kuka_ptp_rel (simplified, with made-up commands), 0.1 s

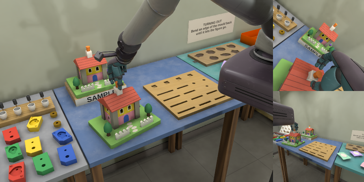R joints -72 65 -50 102 59 12 9, 531 233 173, 0 0 -100, 97 -25 0, 39, tips 15 20 125, 24 73 126, 6 74 126, -10 40 63, -22 40 56. Torso joints 860. Base. Camera -181 748 671, 64 -56 -52, -67 -74 -4

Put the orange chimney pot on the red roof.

SET_little({little_x -0.1, little_y 0.0, little_z 1.1})
